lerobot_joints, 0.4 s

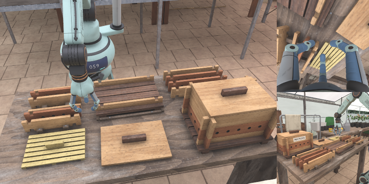R joints 20 33 97 4 45 -5, 470 -176 122, -3 1 -100, 95 -30 -3, 48, tips 0 -33 147, 27 15 147, -27 15 147. Torso joints 272. Base. Camera 1187 -293 775, -68 35 -64, 46 89 -1
{"j1.pos": 19.9, "j2.pos": 32.6, "j3.pos": 96.5, "j4.pos": 3.7, "j5.pos": 45.3, "j6.pos": -4.7, "grip.pos": 33, "thumb_x.pos": 0.0, "thumb_y.pos": -33.1, "thumb_z.pos": 146.5, "index_x.pos": 26.9, "index_y.pos": 15.3, "index_z.pos": 146.8, "middle_x.pos": -27.1, "middle_y.pos": 15.5, "middle_z.pos": 147.0, "t1.pos": 272.3, "forward.pos": 0.0, "left.pos": 0.0, "turn_left.pos": 0.0}

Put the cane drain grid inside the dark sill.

{"j1.pos": 24.8, "j2.pos": 39.3, "j3.pos": 86.6, "j4.pos": 4.4, "j5.pos": 48.1, "j6.pos": -10.0, "grip.pos": 42, "thumb_x.pos": 0.0, "thumb_y.pos": -37.9, "thumb_z.pos": 146.3, "index_x.pos": 32.5, "index_y.pos": 18.5, "index_z.pos": 146.6, "middle_x.pos": -33.2, "middle_y.pos": 18.5, "middle_z.pos": 146.9, "t1.pos": 272.2, "forward.pos": 0.0, "left.pos": 0.0, "turn_left.pos": 0.0}
